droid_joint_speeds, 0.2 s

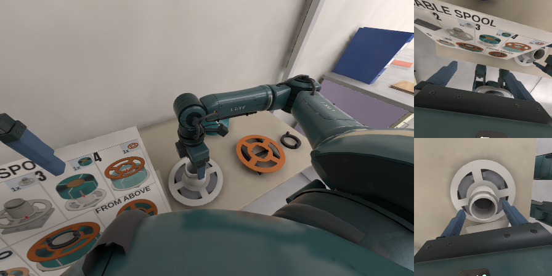R joints 81 40 -85 126 -96 93 -6, 342 -116 100, -1 1 -100, -100 0 1, 83. L joints 119 50 -81 124 -56 104 -99, 300 170 314, 0 0 -100, 0 -100 0, 110. Torso joints 407. Base. Camera 101 -37 486, 62 -32 -72, -46 -89 0

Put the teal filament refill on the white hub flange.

[0.13, 0.32, 0.15, -0.28, 0.20, 0.08, -0.60, 0.29, 0.00, -0.01, 0.00, 0.00, 0.00, 0.00, 0.00, 0.00, 0.000, 0.000, 0.000, 0.00]
